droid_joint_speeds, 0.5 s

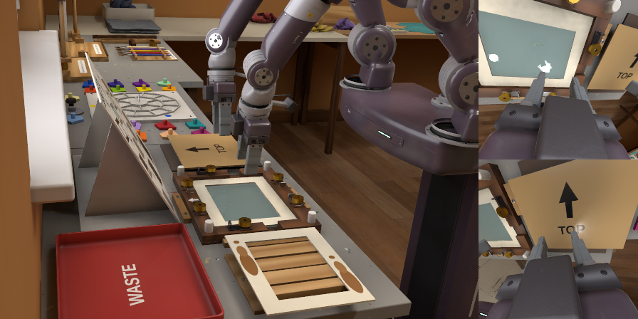R joints 19 21 38 91 22 35 -38, 416 -262 79, 0 23 -97, 0 -97 -23, 50. L joints -27 30 28 91 23 29 7, 418 -42 81, -1 -20 -98, -1 -98 20, 50. Torso joints 674. Base. Camera 804 1054 549, -30 -88 -37, -95 29 6

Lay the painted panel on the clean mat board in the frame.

[0.47, 0.39, -0.13, -0.41, -0.13, 0.25, -0.32, 0.47, -0.42, 0.51, -0.22, -0.51, -0.15, 0.10, 0.58, 0.46, 0.000, 0.000, 0.000, 0.000]
